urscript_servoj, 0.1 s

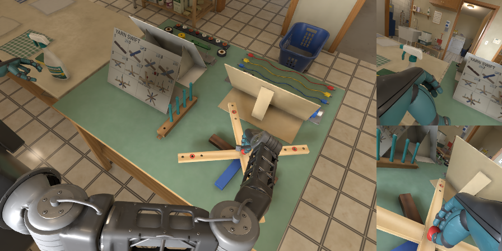R joints 72 68 -95 72 113 -36 -34, 592 -485 910, -3 2 -100, 91 40 -1, 13, tips 14 33 125, 24 61 125, 6 61 125, -10 40 66. L joints -28 30 44 120 76 -61 28, 418 461 1032, 38 -67 -64, -87 -49 0, 50, tips 15 -14 124, 24 -80 126, 7 -80 125, -10 -40 66. Torso joints 574. Base. Camera 60 -511 1751, 50 28 -82, 48 -87 0
servoj([1.2619, 1.1924, -1.6570, 1.2600, 1.9700, -0.6229, -0.5883]) # right
rq_move(219) # right
set_thumb([0.014, 0.033, 0.125]) # right
set_index([0.024, 0.061, 0.125]) # right
set_middle([0.006, 0.061, 0.125]) # right
set_ring([-0.010, 0.040, 0.066]) # right
servoj([-0.4902, 0.5237, 0.7764, 2.0950, 1.3349, -1.0563, 0.4806]) # left
rq_move(122) # left
set_thumb([0.015, -0.014, 0.124]) # left
set_index([0.024, -0.080, 0.126]) # left
set_middle([0.007, -0.080, 0.125]) # left
set_ring([-0.010, -0.040, 0.066]) # left
set_torso([0.574])
set_base([0.000, 0.000, 0.0000])

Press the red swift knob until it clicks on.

servoj([1.2351, 1.1825, -1.6556, 1.2479, 1.9795, -0.6044, -0.6032]) # right
rq_move(221) # right
set_index([0.024, 0.061, 0.126]) # right
set_middle([0.006, 0.060, 0.125]) # right
servoj([-0.4929, 0.5228, 0.7798, 2.0953, 1.3369, -1.0582, 0.4782]) # left
set_index([0.024, -0.080, 0.125]) # left
set_middle([0.007, -0.079, 0.125]) # left
set_base([0.000, 0.000, -0.0001])
